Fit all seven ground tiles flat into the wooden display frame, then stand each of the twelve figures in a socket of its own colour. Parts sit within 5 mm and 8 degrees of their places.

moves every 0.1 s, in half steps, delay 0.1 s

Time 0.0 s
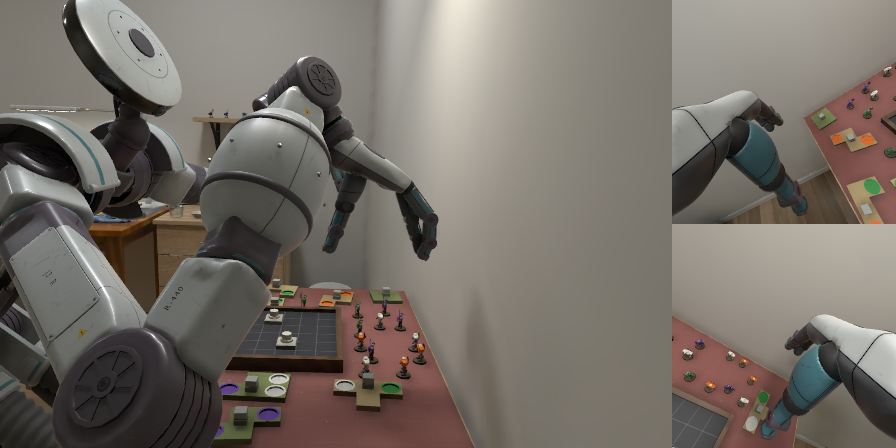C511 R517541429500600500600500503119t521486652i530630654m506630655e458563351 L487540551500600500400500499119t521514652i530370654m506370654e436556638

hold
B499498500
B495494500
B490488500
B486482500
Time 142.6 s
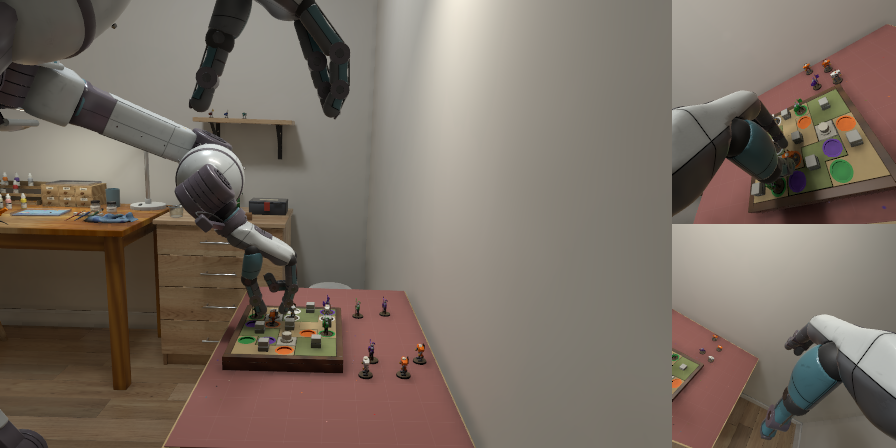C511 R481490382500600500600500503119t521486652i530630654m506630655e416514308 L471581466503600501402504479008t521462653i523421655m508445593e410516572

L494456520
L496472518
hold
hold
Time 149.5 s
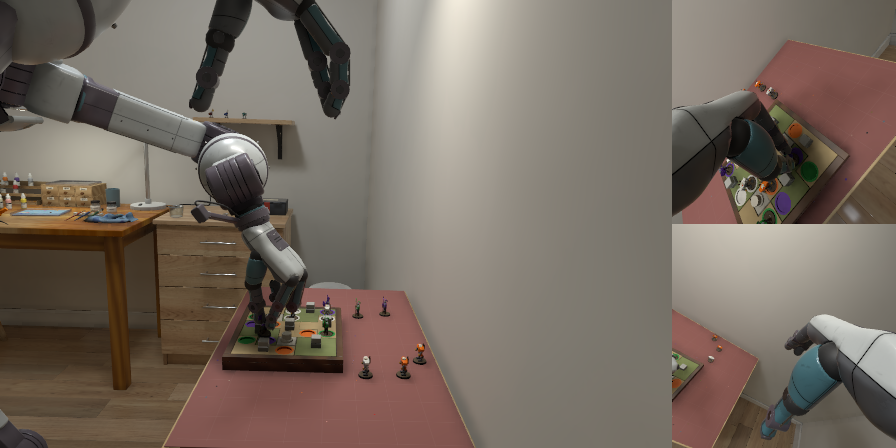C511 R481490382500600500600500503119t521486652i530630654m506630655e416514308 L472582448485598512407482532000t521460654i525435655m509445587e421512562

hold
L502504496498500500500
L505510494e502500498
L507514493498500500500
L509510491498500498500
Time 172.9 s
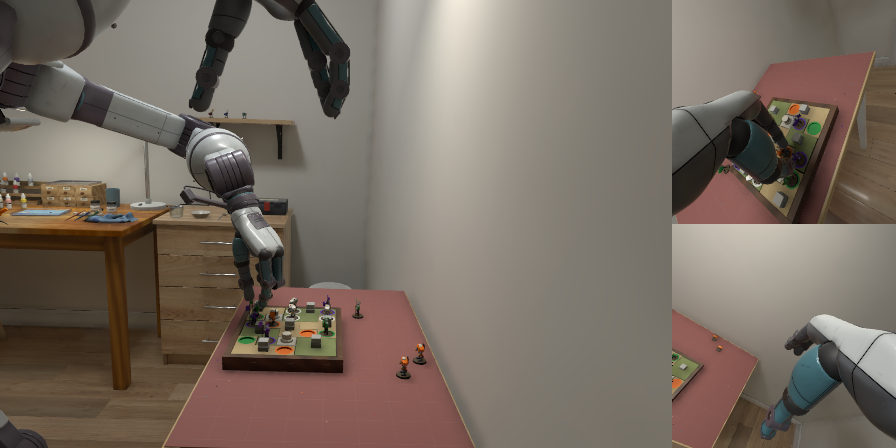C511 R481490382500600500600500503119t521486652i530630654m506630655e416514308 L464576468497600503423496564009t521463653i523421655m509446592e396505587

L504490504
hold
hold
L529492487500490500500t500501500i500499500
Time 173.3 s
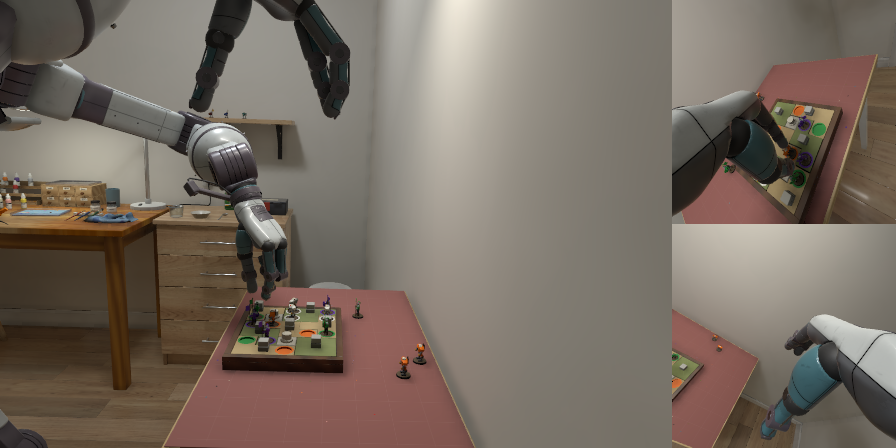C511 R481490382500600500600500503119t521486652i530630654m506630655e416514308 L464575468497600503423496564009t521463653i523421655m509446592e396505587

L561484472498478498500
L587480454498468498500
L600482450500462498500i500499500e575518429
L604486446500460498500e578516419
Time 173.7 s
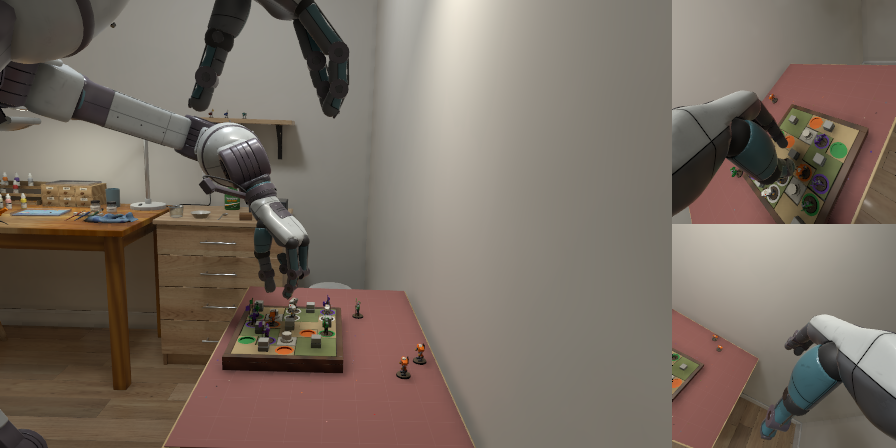C511 R481490382500600500600500503119t521486652i530630654m506630655e416514308 L480572461497600501412496547010t521464653i523420655m509446592e408508577

L606488446500460496500e575516415
L604494446500460496500e571520411
L604498448500460496500e568520404
L604502446500460496500e564518400
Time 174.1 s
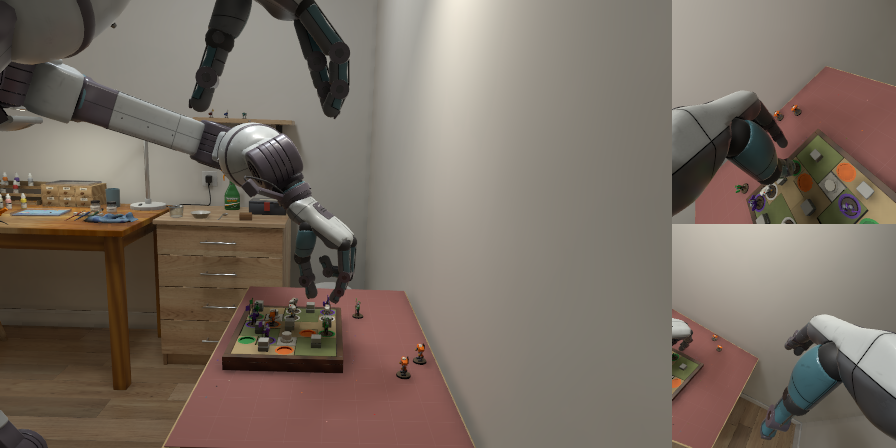C511 R481490382500600500600500503119t521486652i530630654m506630655e416514308 L501570450497600500402497521010t521464653i523420655m509446592e423512560

L606502446501460494500e561512396
L604506446501460494500e557512389
L602508448501460494500e552510387
L585518456502466496500e538512399
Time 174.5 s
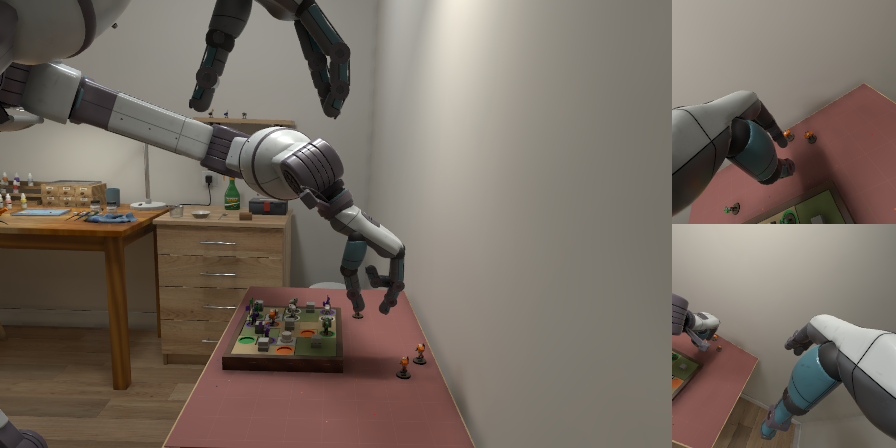C511 R481490382500600500600500503119t521486652i530630654m506630655e416514308 L523571440498600499400498493010t521464653i523420655m509446592e435514538

L562532468502476496500e524514422
L534542483e509518455
L511544495500496496500e498520482
L502530502
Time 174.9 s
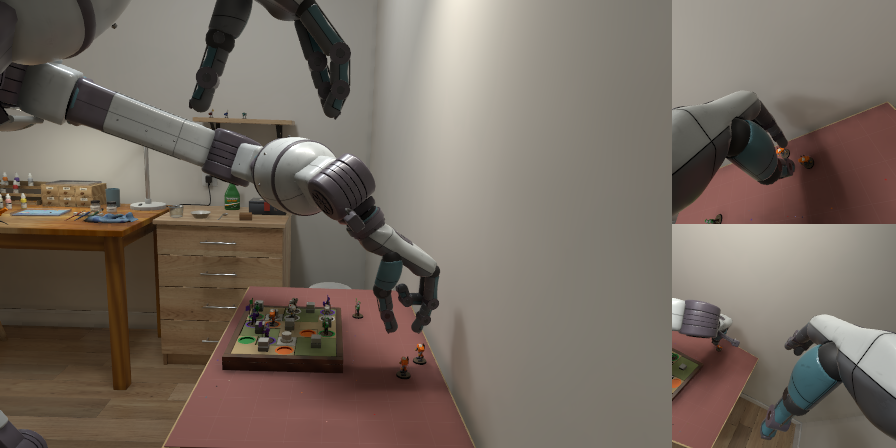C511 R481490382500600500600500503119t521486652i530630654m506630655e416514308 L531579436499600500402499482010t521464653i523420655m509446592e438517526

L500512500
hold
hold
L501516490500508498500
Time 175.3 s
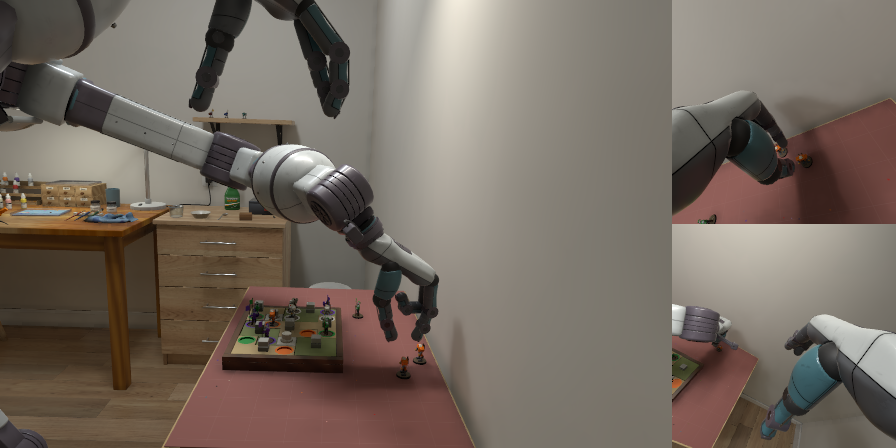C511 R481490382500600500600500503119t521486652i530630654m506630655e416514308 L531580435500600500402500482010t521464653i523420655m509446592e437518526

L502532482500516500500
L502542482500514500500
L501538490500508500500
L500532496
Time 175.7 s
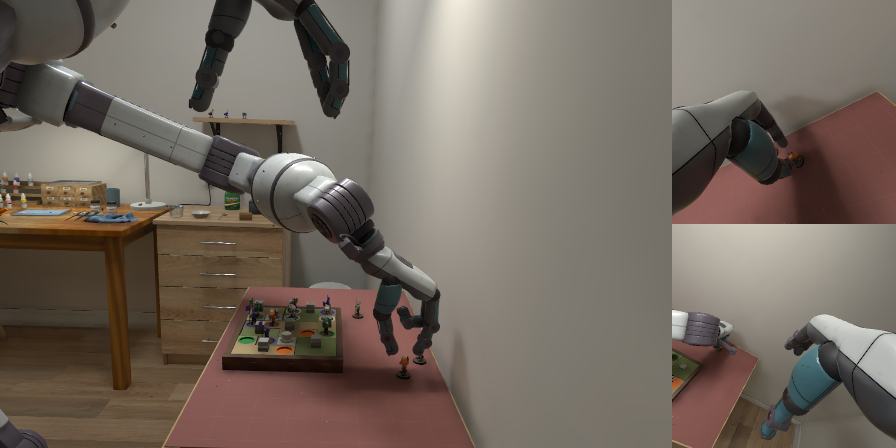C511 R481490382500600500600500503119t521486652i530630654m506630655e416514308 L531587432500600500400500490010t521464653i523420655m509446592e437521524

L500522500
L500512502e500500502
hold
hold
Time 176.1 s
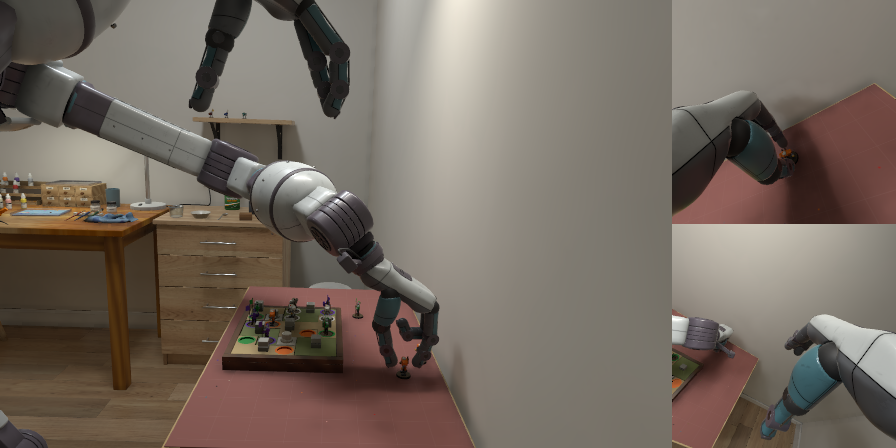C511 R481490382500600500600500503119t521486652i530630654m506630655e416514308 L531591432500600500400500491010t521464653i523420655m509446592e436522524

Lt500498500i500503500
Lt500495500i500506500
hold
Lt500495500i501506500
Lt500495500i501506500
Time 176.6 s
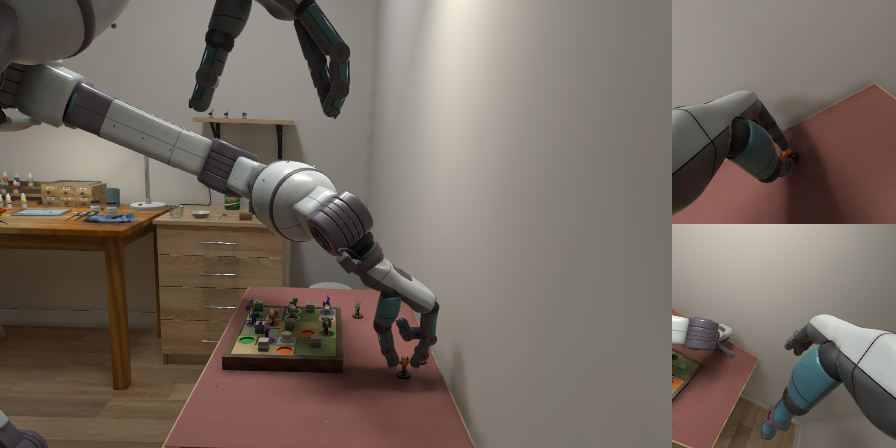C511 R481490382500600500600500503119t521486652i530630654m506630655e416514308 L531590432500600500400500491003t521459653i524425655m509446592e436522524

Lt500495500i501506500
Lt500499500i500502500
Lt501497499i501504499m500500499
L500498500m500500497
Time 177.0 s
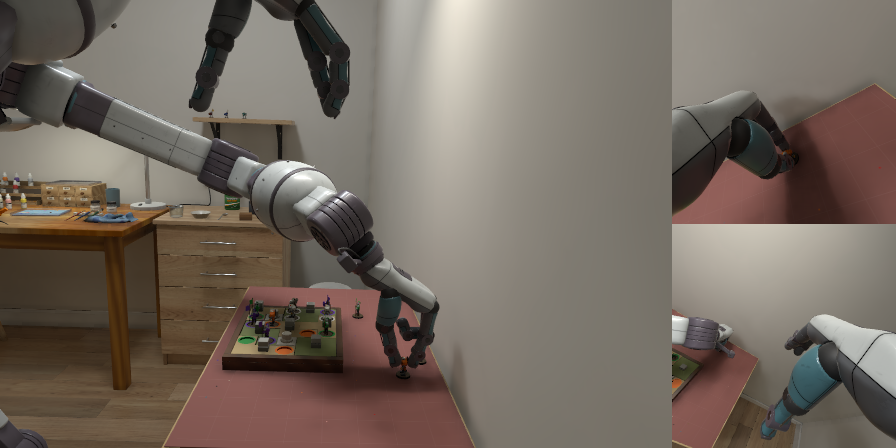C511 R481490382500600500600500503119t521486652i530630654m506630655e416514308 L531590432500600500400500491000t521457654i524428656m509446592e436522524

L500484500t501494499i501506499m500500496
L500464498t500495499m500500496
L500442500
L500432500e509466511
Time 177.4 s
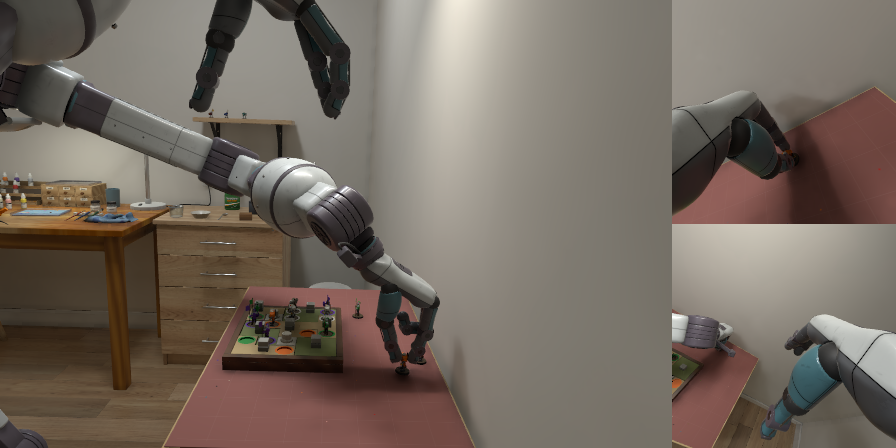C511 R481490382500600500600500503119t521486652i530630654m506630655e416514308 L531586432500600500400500490000t521457654i524429656m509446588e437520525

L500442500
L500460498
L498484498
hold
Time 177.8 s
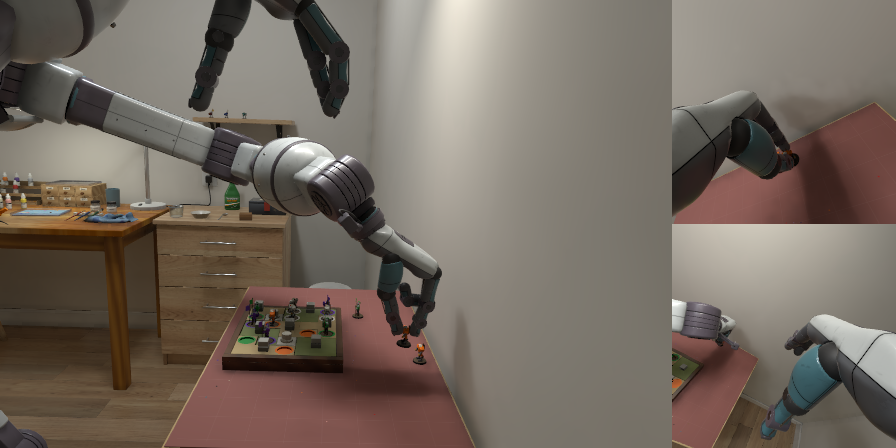C511 R481490382500600500600500503119t521486652i530630654m506630655e416514308 L531575432500600500400500491000t521457654i524429656m509446588e438515527

hold
hold
L478490504500510500500
L455482508500520502500
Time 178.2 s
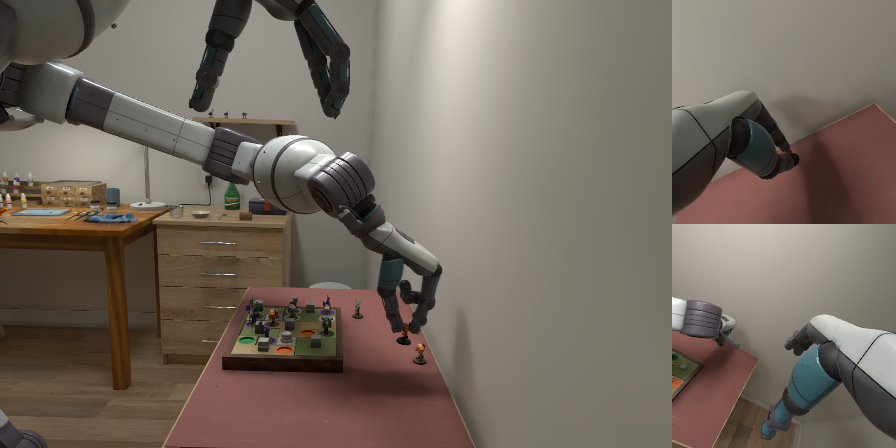C511 R481490382500600500600500503119t521486652i530630654m506630655e416514308 L530574432500600500400500493000t521457654i524429656m509446588e438515528

L435480512500528504500e482488560
L424484513499532506500e479486564
L420486512499534506500
L420492512501536508500
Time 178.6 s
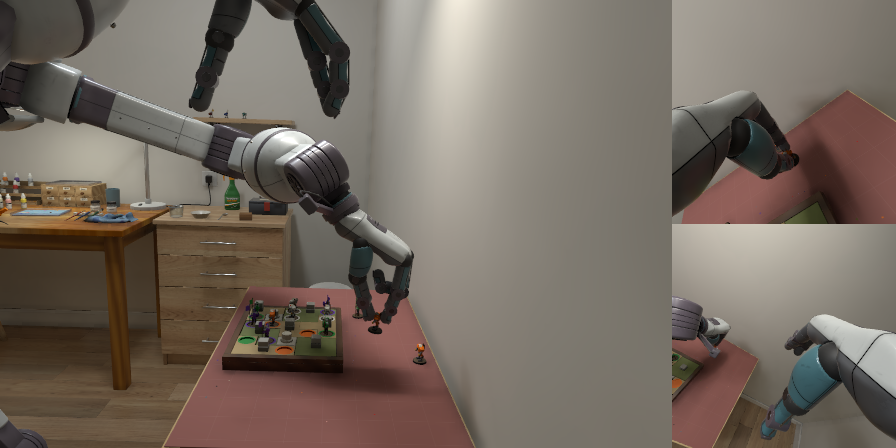C511 R481490382500600500600500503119t521486652i530630654m506630655e416514308 L515571435498600501401498514000t521457654i524429656m509446588e434513541

L421496510501536508500
L420500512501536508500e475490554
L420504512501536508500e475488552
L420504512501536508500e475488548
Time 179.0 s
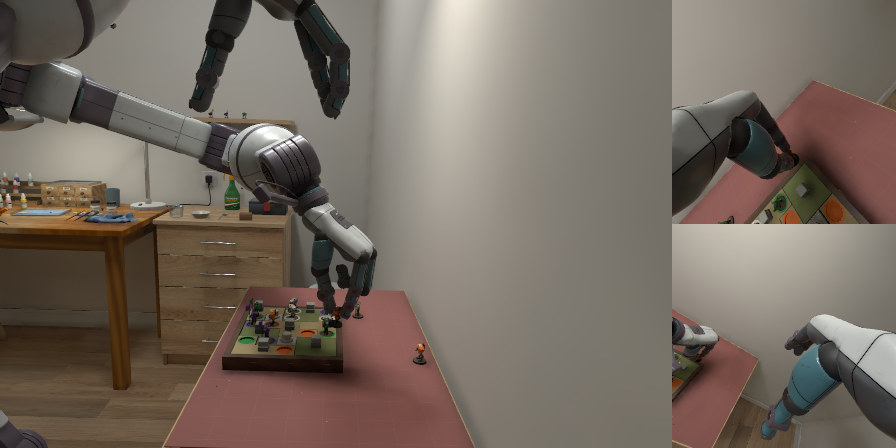C511 R481490382500600500600500503119t521486652i530630654m506630655e416514308 L499570437495600503408494538000t521457654i524429656m509446588e428511551

L419508510501536508500e476492544
L423510510501534506500e476494540
L435522510501528506500t502495499m500500499
L451534507501520506500
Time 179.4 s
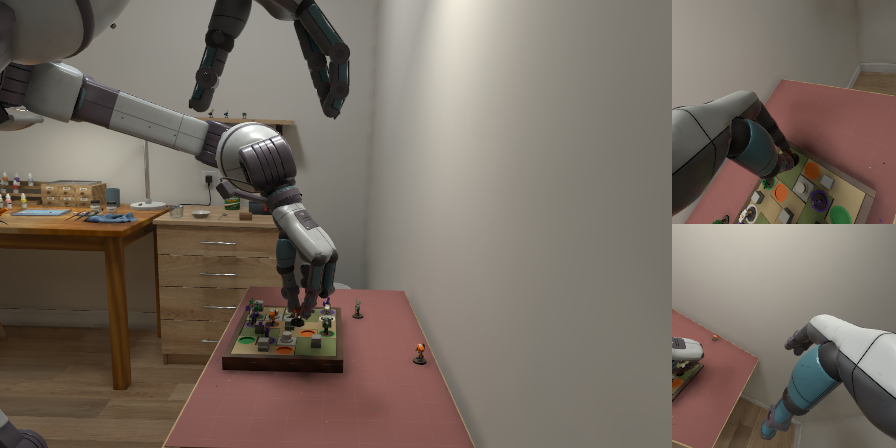C511 R481490382500600500600500503119t521486652i530630654m506630655e416514308 L484572439493600506419490558000t521457654i524429656m509446587e423511559

L474544503502512504500
L492542501500504502500
L500534500
L500526500
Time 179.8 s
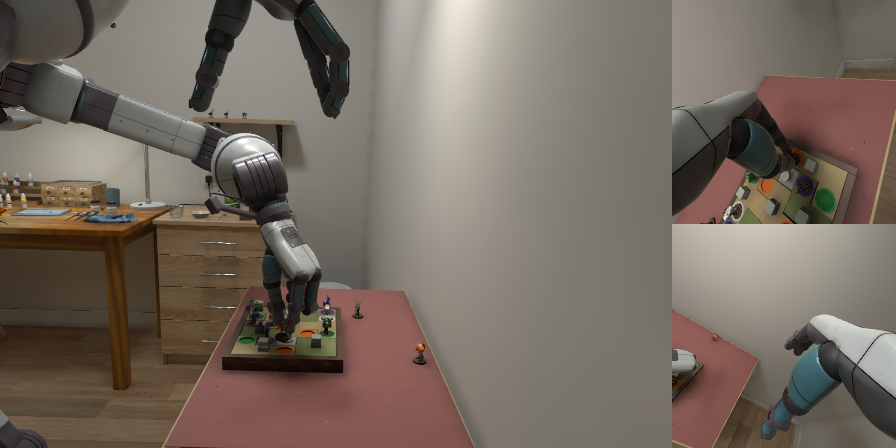C511 R481490382500600500600500503119t521486652i530630654m506630655e416514308 L480581439491599507422489562000t522457654i524429656m509446587e421514560

hold
L500504500
hold
hold
L502506498
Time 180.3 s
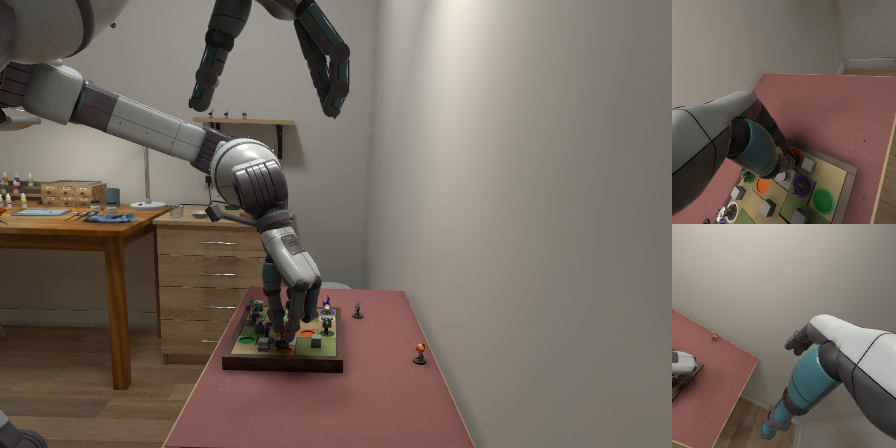C511 R481490382500600500600500503119t521486652i530630654m506630655e416514308 L480582439491599507422489562000t522457654i524429656m509446587e421515559

L505510494502500498500
L507512493
L509510491498500498500
L504508498491500491500
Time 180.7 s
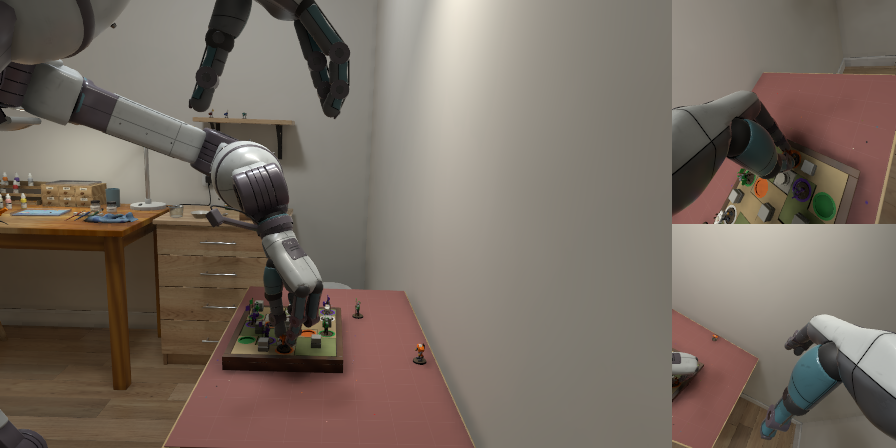C511 R481490382500600500600500503119t521486652i530630654m506630655e416514308 L482584438492599507422489562000t522457654i524429656m509446587e422517558

L495506506483500484500e469516533
L489506513482500480500
L489506513484500482500t500497499i500504499
L493504507489500489500t500499500i500501500
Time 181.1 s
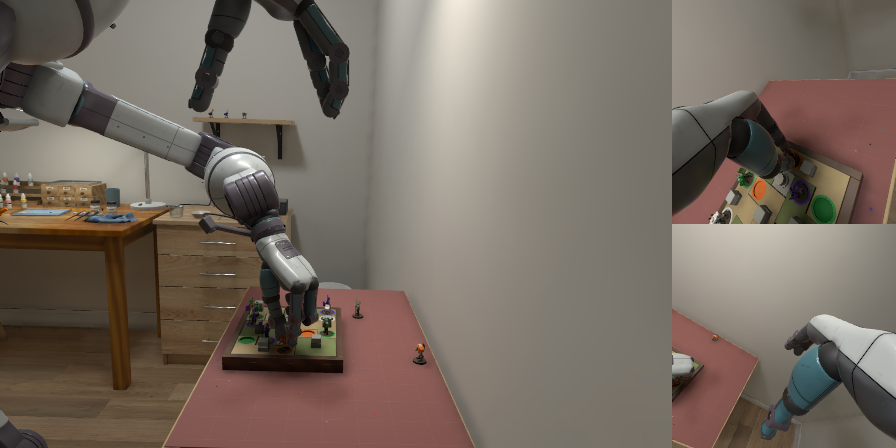C511 R481490382500600500600500503119t521486652i530630654m506630655e416514308 L481585439504600496422505562000t522457654i524429656m509446587e415520565

L498502502494500495500t500501500i500499500
hold
Lt500501500i500499500
L502500500t500501500i500499500
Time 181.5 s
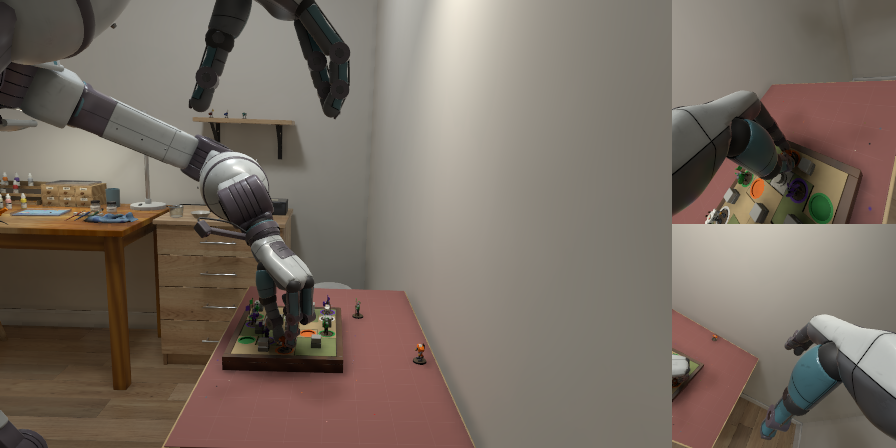C511 R481490382500600500600500503119t521486652i530630654m506630655e416514308 L481585439506600494422508562001t521458654i524428656m509446587e413521566

Lt500503500i500497500
Lt500506500i499493499m500500502
Lt500506499i499493499m500500504
Lt500503499i499495499m500500505
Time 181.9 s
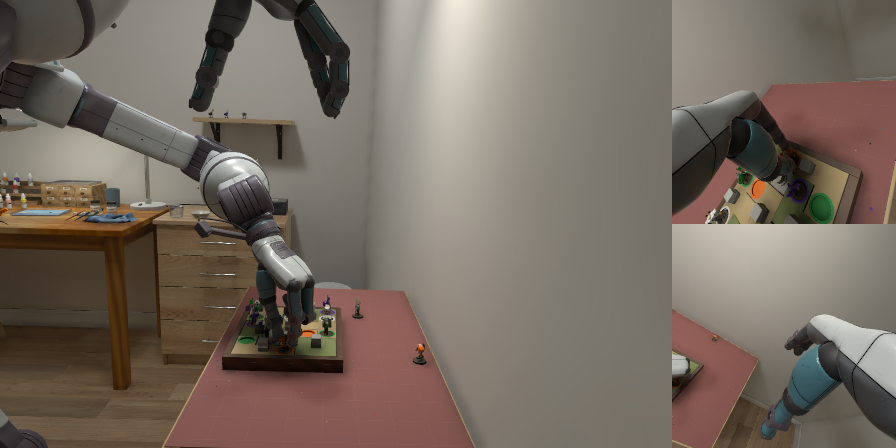C511 R481490382500600500600500503119t521486652i530630654m506630655e416514308 L481585439506600494422508562009t521463654i524423655m509446588e413521566

Lt500500499m500500503
Lt500498500i500500499m500500502
Li500501500
Lm500500501
L500498500
L500496500
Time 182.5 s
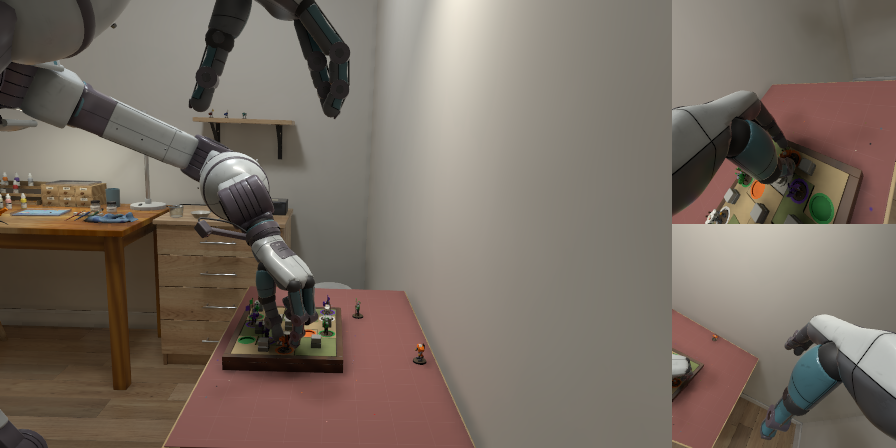C511 R481490382500600500600500503119t521486652i530630654m506630655e416514308 L481585439506600494422508562008t521462653i523421655m509446592e413521566

L500492500
L500478500
L500460500
L507452509
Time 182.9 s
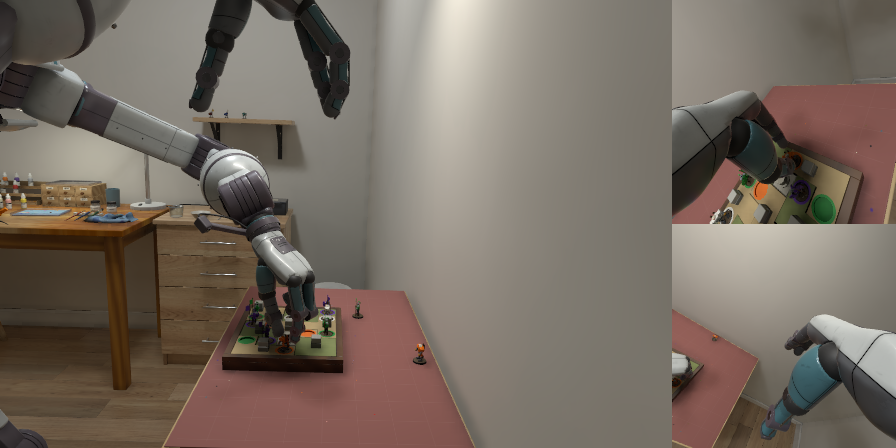C511 R481490382500600500600500503119t521486652i530630654m506630655e416514308 L481581439506600494422508562008t521462653i523422655m509446592e413519566

L511458515
L511474513e503476510
L505490507
hold
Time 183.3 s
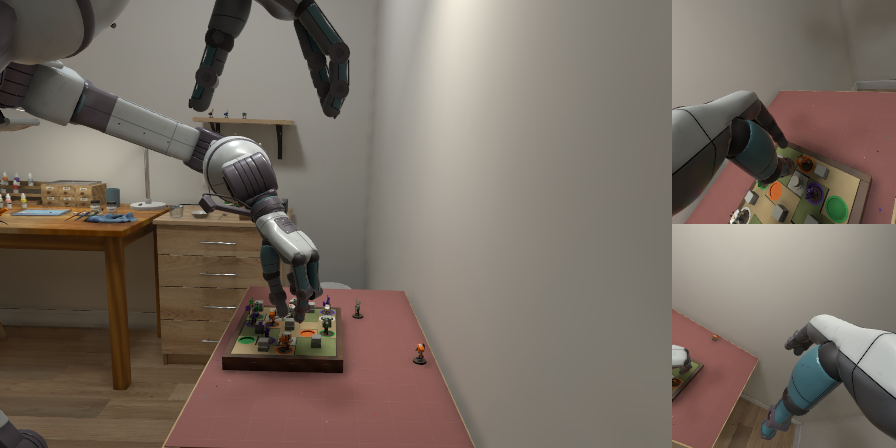C511 R481490382500600500600500503119t521486652i530630654m506630655e416514308 L483575441506600494422508562008t521462653i523422655m509446592e414515568

hold
L536488504497482494500t500501500i500499500
L571478509493462487500t500502500i500498500
L603478512490446481500
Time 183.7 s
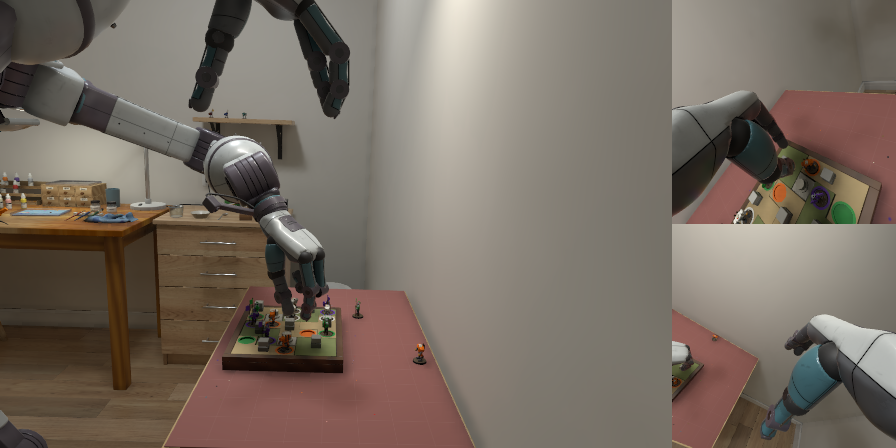C511 R481490382500600500600500503119t521486652i530630654m506630655e416514308 L490572442510599493415513552009t521463653i523421655m509446592e414517567

L617484512490438477500e517546449
L625492513494434475500e529548431
L628496511497432474500e535550411
L626506509501432472500e539552393
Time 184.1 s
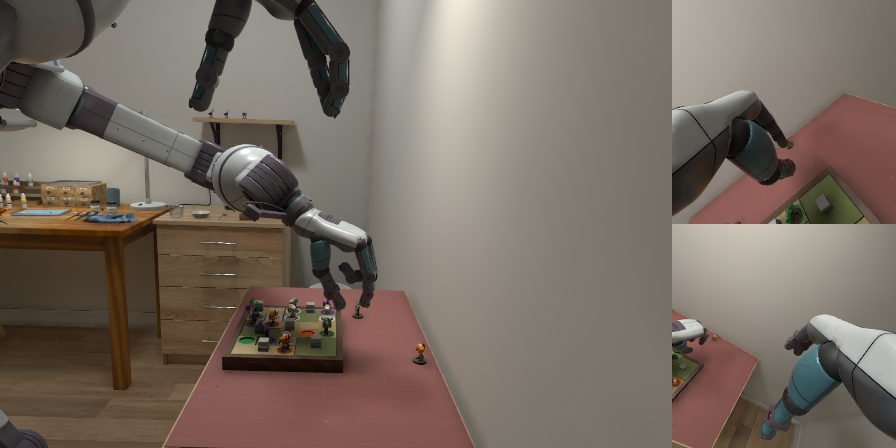C511 R481490382500600500600500503119t521486652i530630654m506630655e416514308 L515570446527596496404527510011t521464653i523420655m509446592e419527554

L622512508505434472500e544544382
L602524506506444477500e537536389
L574538503506458480500e525530408
L540544502505476486500e510522443
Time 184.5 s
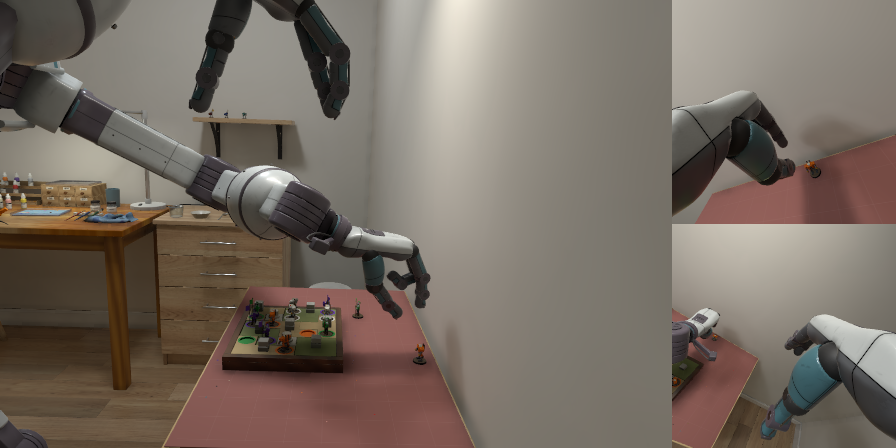C511 R481490382500600500600500503119t521486652i530630654m506630655e416514308 L537574448539591511412541475011t521464653i523420655m509446592e427534533

L512546501
L500528502
L500510500
hold
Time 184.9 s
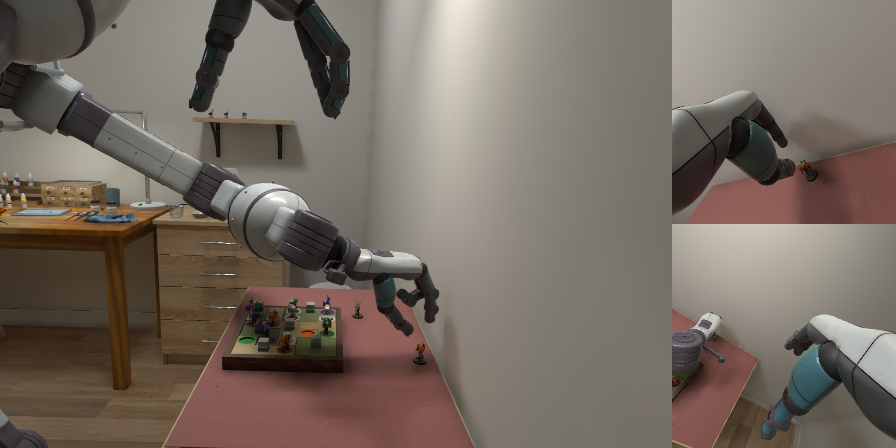C511 R481490382500600500600500503119t521486652i530630654m506630655e416514308 L538580448542590514415544472011t521464653i523420655m509446592e427536529

hold
hold
hold
L501516492500520500500
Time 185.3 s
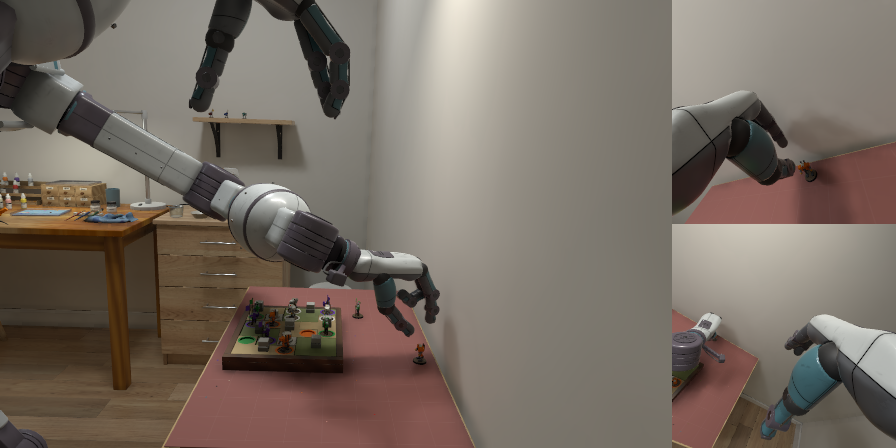C511 R481490382500600500600500503119t521486652i530630654m506630655e416514308 L539580448542590514415544472011t521464653i523420655m509446592e427536529

L503532486500538500500
L503540490498534500500
L502536496498520500500e492500519
L500532498
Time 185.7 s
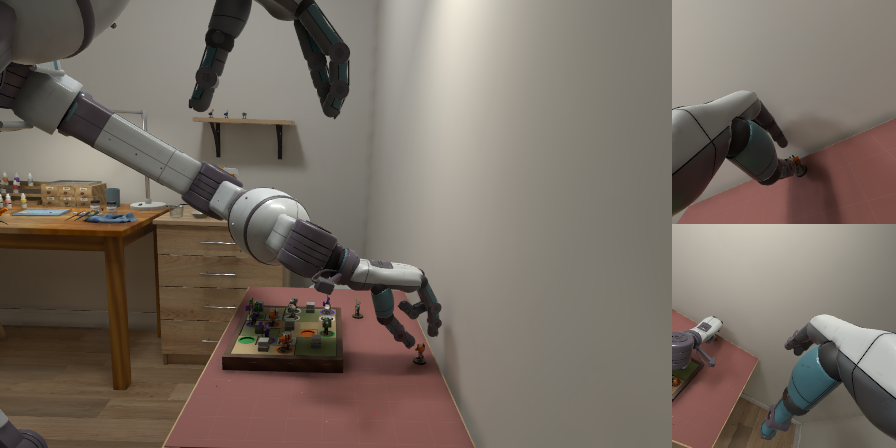C511 R481490382500600500600500503119t521486652i530630654m506630655e416514308 L539587445544590505411544489011t521464653i523420655m509446592e424537535

L502522500t500498500i500503500
L498514500t500494500i500506500
hold
Lt500495500i501506500
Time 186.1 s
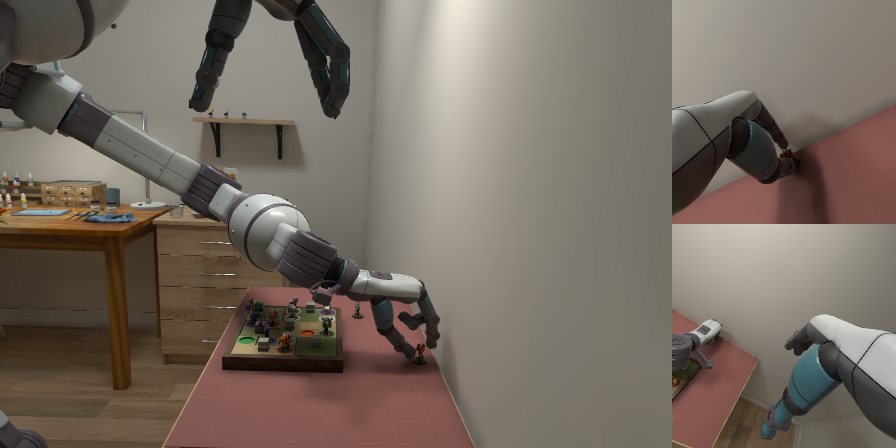C511 R481490382500600500600500503119t521486652i530630654m506630655e416514308 L539590445544590505411544490004t521460653i524424655m509446592e424538535

Lt500496500i501506500
Lt500496500i501506500
Lt500498499i500503499
Lt500498499i500503498m500500497
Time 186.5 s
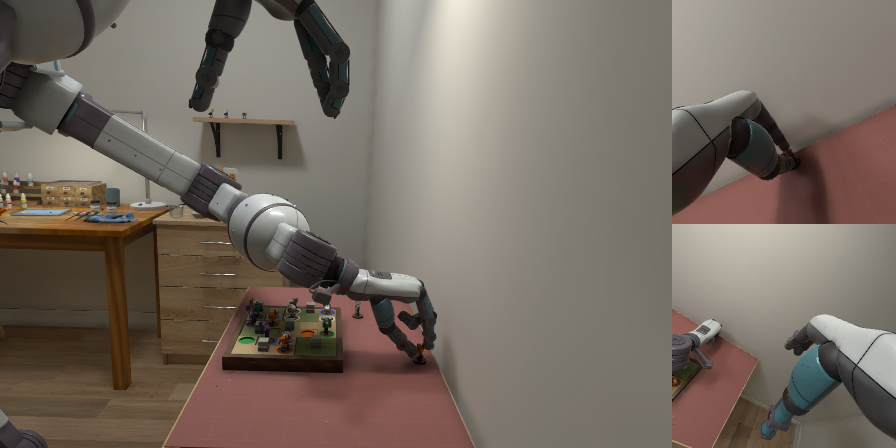C511 R481490382500600500600500503119t521486652i530630654m506630655e416514308 L539590445544590505411544490001t521458654i524428656m509446592e424538535

L502498500m500500496
L502484500
L500464500m500500497
L500442500e511474513
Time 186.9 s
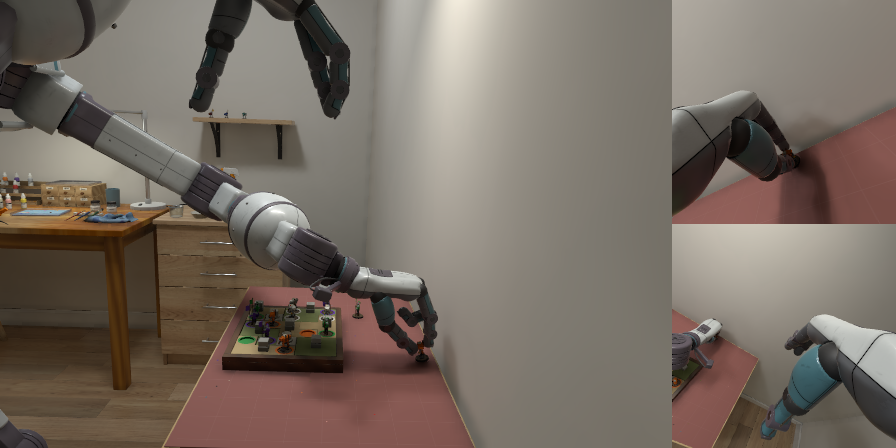C511 R481490382500600500600500503119t521486652i530630654m506630655e416514308 L539587445544590505411544490001t521458653i524429654m509446588e424537535

L500434500e513468513
L500442498
L500462498500502502500t501497499i500501500m500500499
L500484500
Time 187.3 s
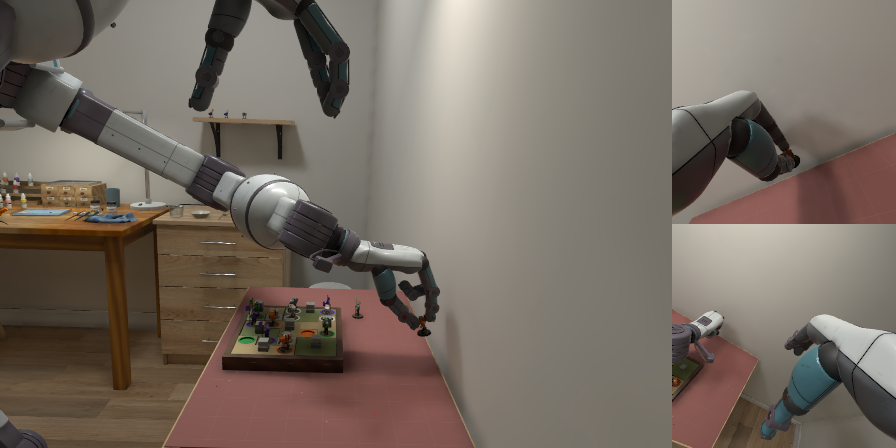C511 R481490382500600500600500503119t521486652i530630654m506630655e416514308 L539576445544590504411544491001t521458653i524428655m509446587e426532537

hold
L500500500
hold
hold
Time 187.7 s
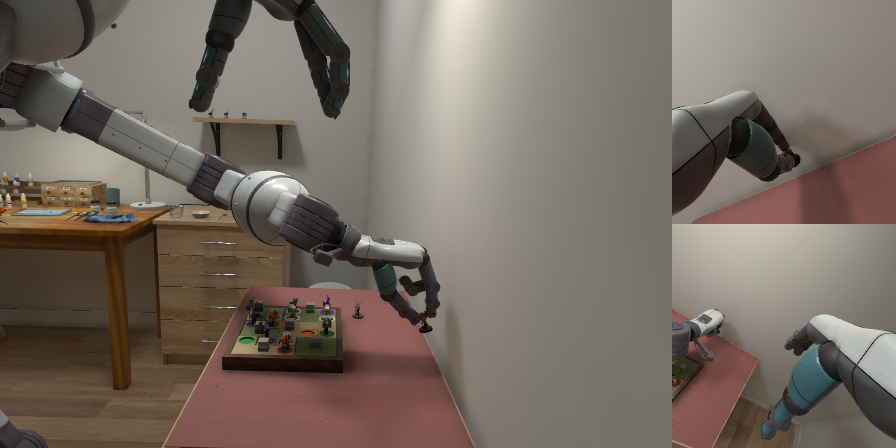C511 R481490382500600500600500503119t521486652i530630654m506630655e416514308 L539575445543590504410544491000t522457653i524428655m509445587e426531538

hold
L475490510499516506500
L448480517501534514500
L425474529500548520500e471442606
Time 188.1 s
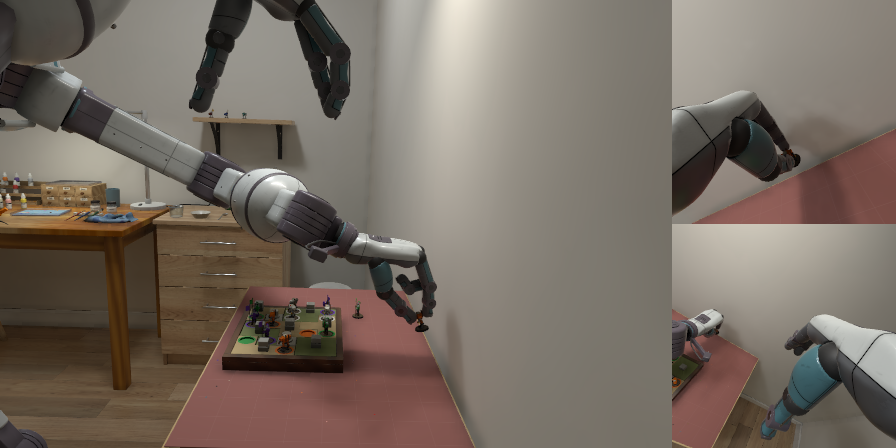C511 R481490382500600500600500503119t521486652i530630654m506630655e416514308 L534573446540592500408540501000t522457653i524428655m509445586e424529545

L413476527502556524500e471426610
L409482529503560526500e470418601
L409490525505562527500e473416586
L409494523508562525500e479412570
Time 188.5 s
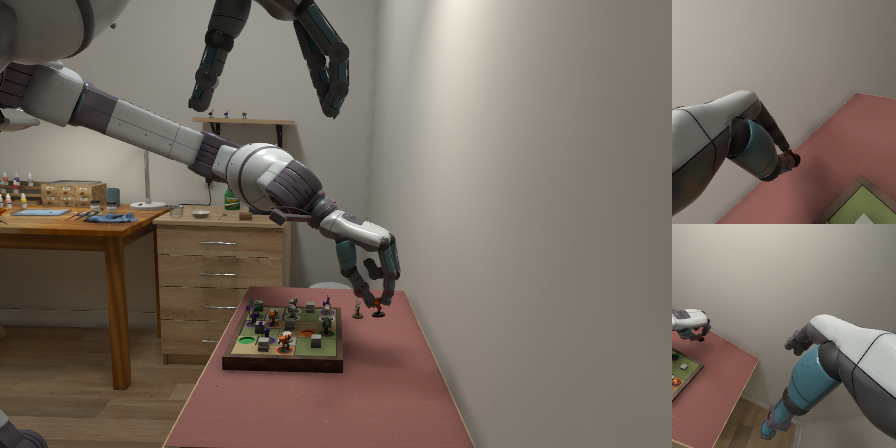C511 R481490382500600500600500503119t521486652i530630654m506630655e416514308 L516570451523597492411525539000t522457653i524428655m509446586e418514565

L407500523512560525500
L409502523514560525500i500502500
L411508521514560523500
L426520517512550517500
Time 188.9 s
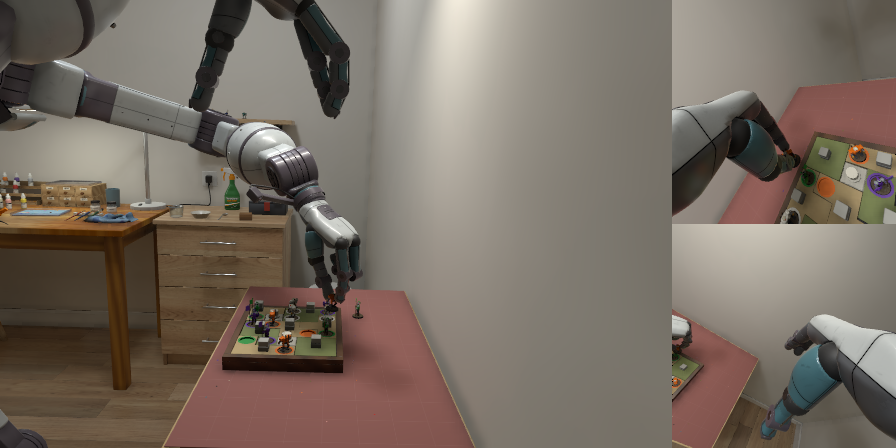C511 R481490382500600500600500503119t521486652i530630654m506630655e416514308 L496571456506600496433507574000t522457653i524428655m509446586e415499574

L444532513511536513500t500498500i501503499
L469542505505520509500e504500496
L490544501501508506500i500502499
L500536500t500497499
